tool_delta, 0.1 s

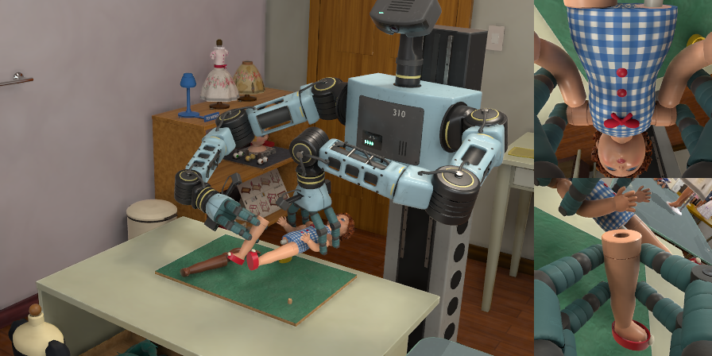R -15 611 1412, 75 24 -62, -44 -52 -73, 21, tips 18 -20 130, 19 18 130, -19 16 130, -19 -17 130. L 118 611 1394, 9 98 16, -57 -8 82, 95, tips 19 55 131, 19 -57 131, -19 -54 131, -19 53 131. Base. Camera 733, 1 32 95, 100 -2 0

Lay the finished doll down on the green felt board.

R491515513504490477485t500526487i500459473m500461474r500540473 L500500499500500500485t500465499i500555493m499554492r500447491 B500500500
